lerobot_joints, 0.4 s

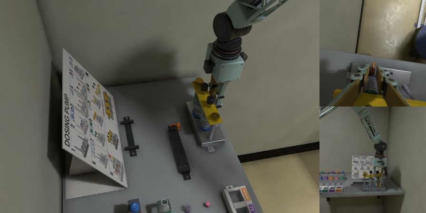R joints 73 44 101 0 34 -73, 262 -753 76, 0 0 -100, -1 100 0, 22. Torso joints 167. Base. Camera 658 -42 885, -18 -66 -73, -98 22 4
{"j1.pos": 72.8, "j2.pos": 44.4, "j3.pos": 101.4, "j4.pos": -0.2, "j5.pos": 34.3, "j6.pos": -73.1, "grip.pos": 12, "t1.pos": 167.0, "forward.pos": 0.0, "left.pos": 0.0, "turn_left.pos": 0.0}

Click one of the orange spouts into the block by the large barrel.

{"j1.pos": 72.8, "j2.pos": 43.3, "j3.pos": 101.1, "j4.pos": -0.2, "j5.pos": 35.8, "j6.pos": -73.1, "grip.pos": 12, "t1.pos": 167.0, "forward.pos": -0.1, "left.pos": 0.0, "turn_left.pos": 0.0}
